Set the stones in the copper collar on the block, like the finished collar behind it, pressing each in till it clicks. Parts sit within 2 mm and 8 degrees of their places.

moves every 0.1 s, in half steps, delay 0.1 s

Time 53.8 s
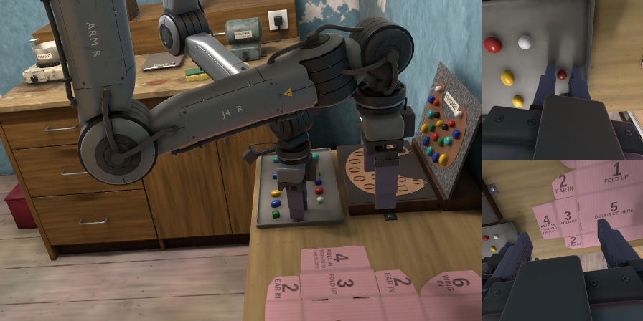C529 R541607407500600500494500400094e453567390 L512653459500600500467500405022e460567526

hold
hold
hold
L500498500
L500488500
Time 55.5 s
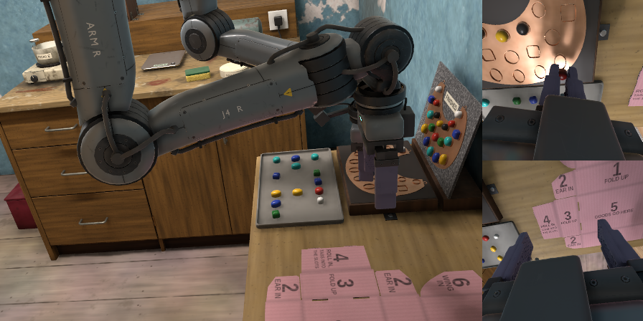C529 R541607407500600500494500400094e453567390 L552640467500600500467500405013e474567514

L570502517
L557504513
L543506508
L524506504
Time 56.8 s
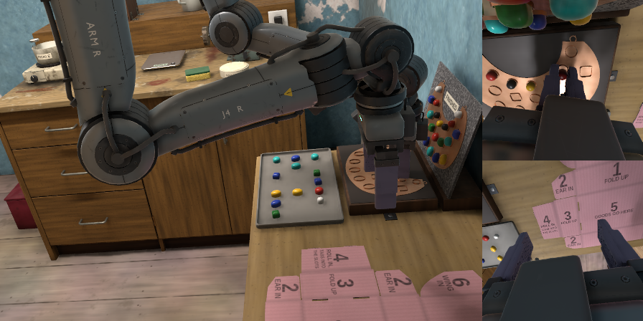C529 R541607407500600500494500400094e453567390 L569644471500600500467500405013e491564509

L502506500500500500510
L500504500500500500506
hold
hold
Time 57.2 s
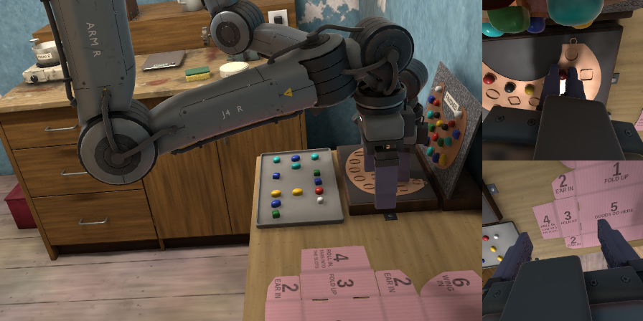C529 R541607407500600500494500400094e453567390 L569646471500600500467500405013e491564509

L500498500
L500492500
L500486502
L500486502
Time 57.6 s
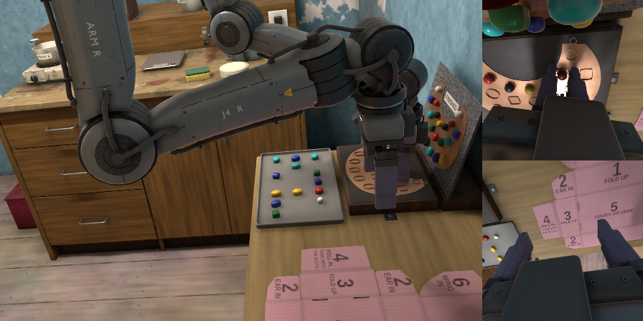C529 R541607407500600500494500400094e453567390 L569645471500600500467500405019e491564509

L500490500
hold
L500498500
L500500500500500500482
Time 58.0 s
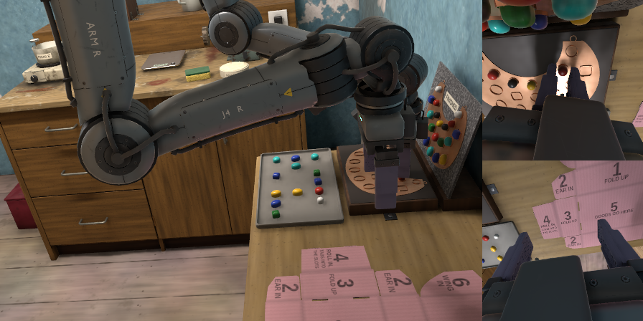C529 R541607407500600500494500400094e453567390 L569643471500600500467500405019e490565509

hold
hold
hold
hold
hold
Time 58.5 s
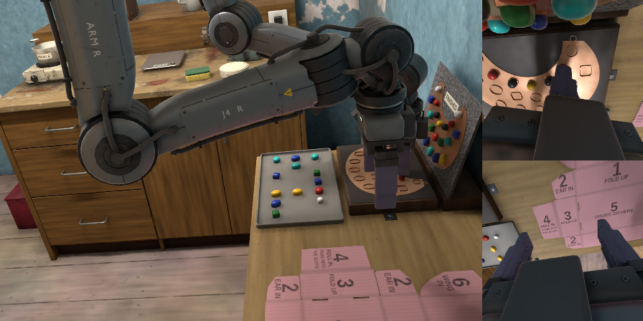C529 R541607407500600500494500400094e453567390 L569643471500600500467500405000e490565509

hold
L500506500
L498512502
L496516501
L491526502
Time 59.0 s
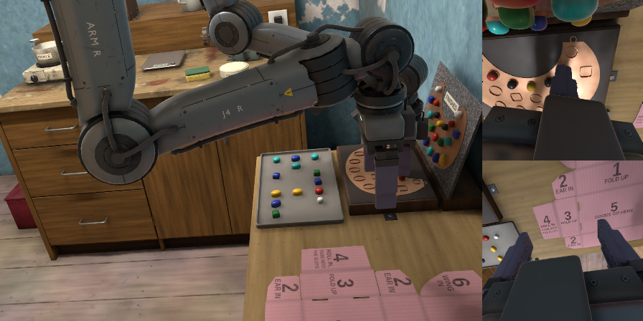C529 R541607407500600500494500400094e453567390 L569643471500600500467500405000e490564509

L489532504
L487538506
L487540506
hold
hold
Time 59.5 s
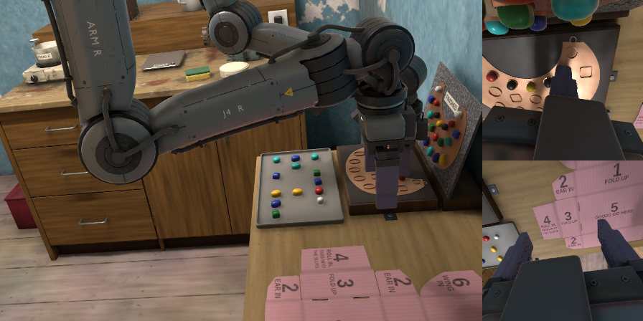C529 R541608407500600500494500400094e453567390 L569644471501600499467500406000e490564509

L493516503
L496496501502498502522
L484488499502496500500
L470484497500494498500
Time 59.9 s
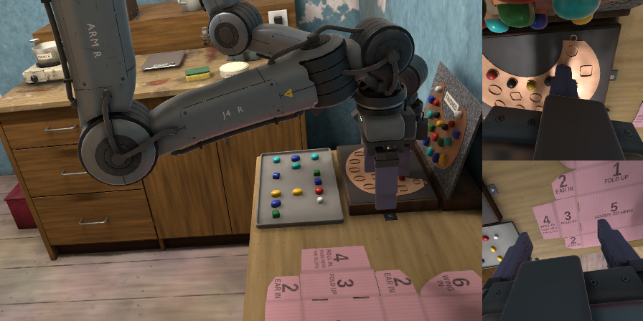C529 R541608407500600500494500400094e453568390 L569643471500600500468500405000e490565509

L448490494500490500500
L432494494500488500500
L418498493500488500500
L410504493500486500500
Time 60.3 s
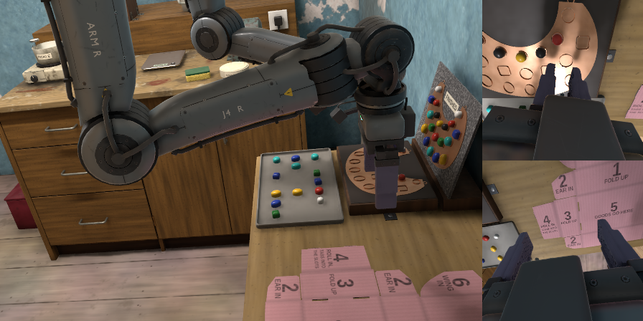C529 R541607407500600500494500400094e453567390 L554641470500600500477500403022e476567513

L408508493500486500500
L410510493500486500500
L418514493500486500500
L430516493500488502500
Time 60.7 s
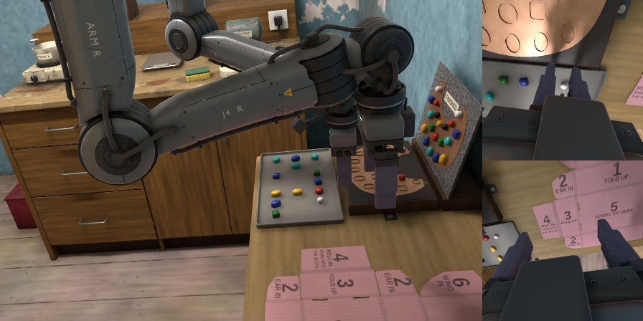C529 R541607407500600500494500400094e453567390 L536642468501600500486500401022e465568519

L446520496500490502500
L464520497500492500500
L480518498
L494512499
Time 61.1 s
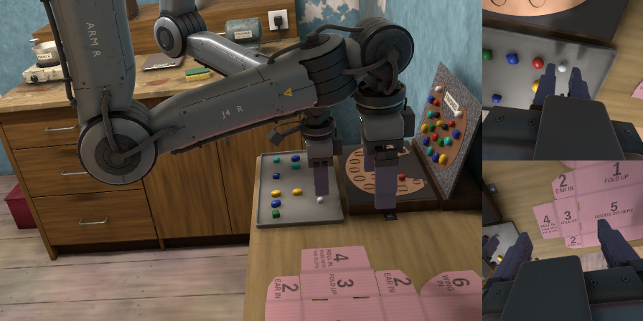C529 R541607407500600500494500400094e453567390 L525647468500600500493500400022e458567523

hold
hold
hold
L500508500
L500518500
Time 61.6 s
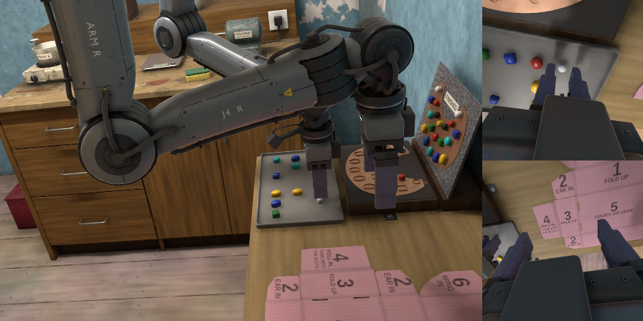C529 R541607407500600500494500400094e453567390 L525648468500600500493500400022e458567523

L500520500
L500518500
L500514500
L500510500
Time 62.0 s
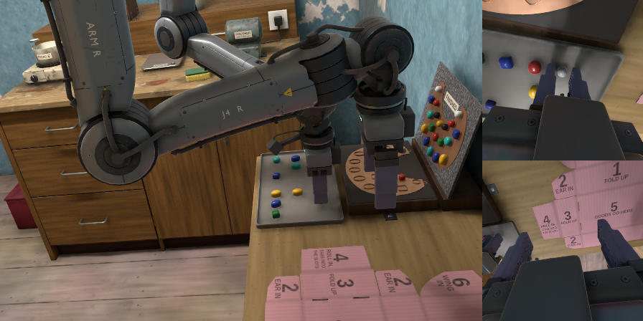C529 R541607407500600500494500400094e453567390 L525652468500600500493500400022e459567522

hold
hold
L500500500500500500478
hold
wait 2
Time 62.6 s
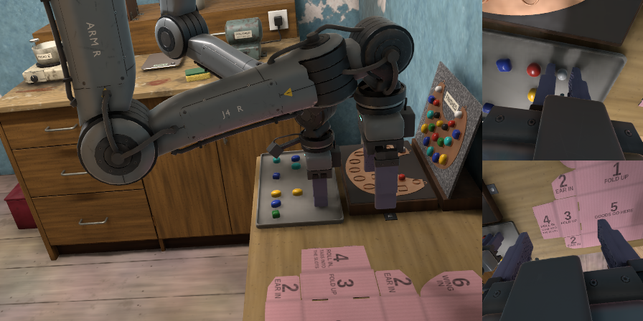C529 R541607407500600500494500400094e453567390 L525653468500600500493500400022e459567522

hold
hold
L500498500
L500488500
L502476500
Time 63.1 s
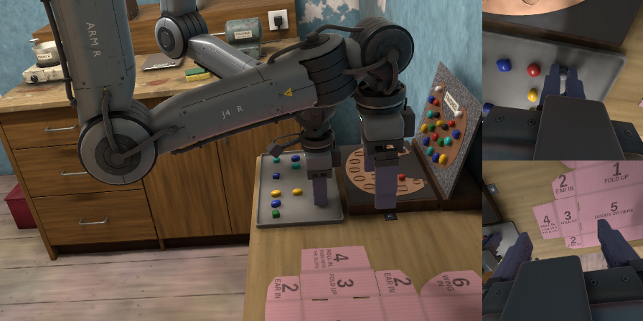C529 R541607407500600500494500400094e453567390 L525653468500600500493500400012e459567522

L516464501
L535456500
L564458498
L586466498
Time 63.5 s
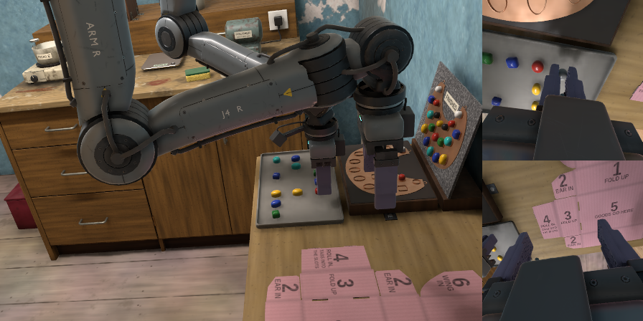C529 R541608407500600500494500400094e453567390 L528645468500600500493500400012e460567522

L598476498
L600484500
L600490500
L598496500
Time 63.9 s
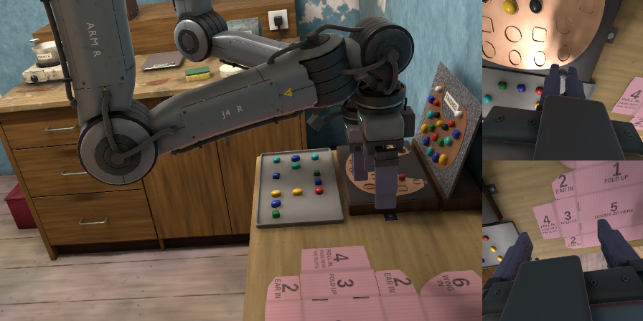C529 R541607407500600500494500400094e453567390 L549640467500600500493500400012e473568513

L590500498
L578504498
L561508499
L545510500
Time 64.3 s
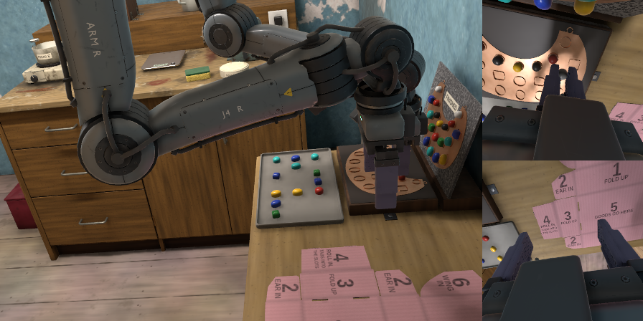C529 R541607407500600500494500400094e453567390 L569640467500600500493500400012e490564506

L526510501
L512508500
hold
hold
